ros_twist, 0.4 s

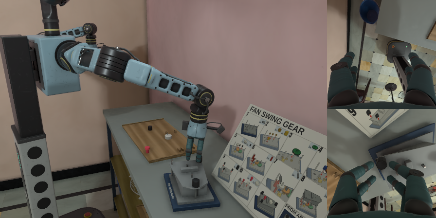R 338 -600 98, -6 6 -100, -74 -68 0, 31, tips 19 -23 131, 19 23 131, -19 20 130, -19 -20 130. L 342 334 298, 0 0 -100, 0 -100 0, 112, tips 19 66 131, 19 -66 131, -19 -66 131, -19 66 131. Base. Camera -240 -1246 555, 54 78 -31, 82 -57 -1

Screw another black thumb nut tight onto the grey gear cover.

right_twist: {linear: {x: -0.008, y: -0.036, z: 0.001}, angular: {x: 0.00, y: 0.00, z: 2.07}}
right_gripper: {position: 0.030}
right_thumb: {thumb_x: 0.000, thumb_y: 0.000, thumb_z: 0.000}
right_index: {index_x: 0.000, index_y: 0.000, index_z: 0.000}
right_middle: {middle_x: 0.000, middle_y: 0.000, middle_z: 0.000}
right_ring: {ring_x: 0.000, ring_y: 0.000, ring_z: 0.000}
left_twist: {linear: {x: 0.000, y: 0.000, z: 0.000}, angular: {x: 0.00, y: 0.00, z: 0.00}}
left_gripper: {position: 0.112}
left_thumb: {thumb_x: 0.000, thumb_y: 0.000, thumb_z: 0.000}
left_index: {index_x: 0.000, index_y: 0.000, index_z: 0.000}
left_middle: {middle_x: 0.000, middle_y: 0.000, middle_z: 0.000}
left_ring: {ring_x: 0.000, ring_y: 0.000, ring_z: 0.000}
cmd_vel: {linear: {x: 0.000, y: 0.000}, angular: {z: 0.000}}
